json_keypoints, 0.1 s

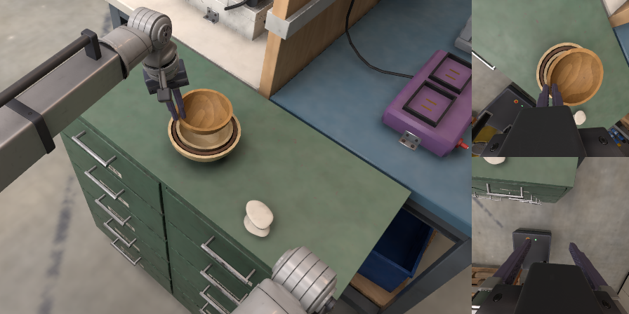R 523 -203 128, 0 0 -100, 0 -100 0, 80. L 753 232 132, 16 -10 -98, 79 -58 19, 6. Camera 308 -228 853, 49 33 -81, 64 -77 8
{"right": {"points": [522.8, -203.1, 248.0, 522.6, -153.2, 128.0, 522.6, -253.2, 128.0]}, "left": {"points": [734.5, 244.3, 250.0, 763.5, 224.9, 134.5, 743.0, 239.8, 129.7]}}

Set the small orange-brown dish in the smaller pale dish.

{"right": {"points": [522.8, -203.0, 248.2, 522.7, -153.0, 128.2, 522.7, -253.0, 128.2]}, "left": {"points": [732.7, 239.1, 249.9, 759.3, 220.9, 133.9, 743.5, 232.6, 130.1]}}
